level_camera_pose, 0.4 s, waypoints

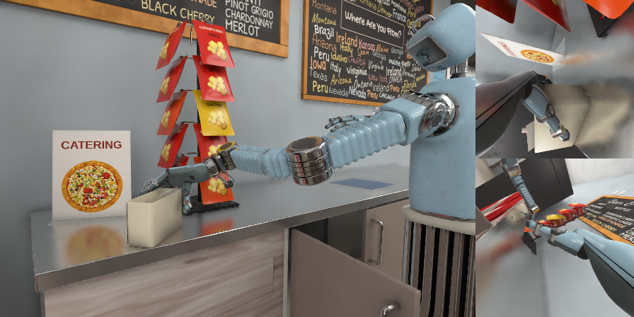R 467 35 1291, -45 85 26, -86 -34 -38, 88, tips 107 87 73, 26 183 112, 6 201 111, -15 184 111, -38 172 84. L -205 218 830, -16 71 -69, 97 0 -23, 108, tips 16 -25 127, 25 -152 127, 7 -152 127, -11 -153 123, -27 -150 108. Camera 1361, 0 9 100, 100 -1 0
R617509573455585526414466462088t500500500i500500500m500500500r500500500l500500500 L449554457484571431597500477108t500500500i500500500m500500500r500500500l500500500

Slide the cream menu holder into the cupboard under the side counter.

Ri500500501 L449554457484571431597500477096t500494501i500508500m500509500r500508500l499504498
